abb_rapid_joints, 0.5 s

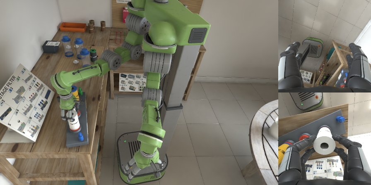R joints -37 16 62 22 44 -125 10, 501 122 165, 0 0 -100, 32 95 0, 39, tips 18 -28 146, 18 27 146, -18 28 146, -18 -29 146. L joints 73 -43 96 65 105 165 -136, 180 511 221, 0 0 -100, 98 20 0, 126, tips 18 74 147, 18 -74 147, -18 -74 147, -18 74 147. Torso joints 831. Base. Camera 324 814 965, -20 -70 -68, -98 21 8
T_ROB_R: MoveAbsJ [-37.2,16.5,62.0,22.0,44.0,-125.2,9.6], vmax, fine, tool0;
T_ROB_R: g_MoveTo 39.4;
T_ROB_R: Set_thumb [18.5,-28.1,145.8];
T_ROB_R: Set_index [18.4,27.3,145.7];
T_ROB_R: Set_middle [-18.4,27.6,145.9];
T_ROB_R: Set_ring [-18.4,-28.7,146.0];
T_ROB_L: MoveAbsJ [72.6,-43.0,96.0,65.2,105.0,164.9,-136.4], vmax, fine, tool0;
T_ROB_L: g_MoveTo 126.1;
T_ROB_L: Set_thumb [18.4,74.0,146.6];
T_ROB_L: Set_index [18.4,-74.1,146.5];
T_ROB_L: Set_middle [-18.4,-74.1,146.5];
T_ROB_L: Set_ring [-18.4,74.1,146.5];
Set_torso [830.6];
Set_base [0.0,0.0,0.0];

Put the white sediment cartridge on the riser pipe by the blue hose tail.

T_ROB_R: MoveAbsJ [-37.2,16.3,61.7,22.3,43.6,-124.7,9.3], vmax, fine, tool0;
T_ROB_R: g_MoveTo 26.3;
T_ROB_R: Set_thumb [18.5,-25.6,145.3];
T_ROB_R: Set_index [18.4,22.3,144.7];
T_ROB_R: Set_middle [-18.4,23.2,145.4];
T_ROB_R: Set_ring [-18.4,-23.2,145.0];
Set_base [0.0,0.1,0.0];
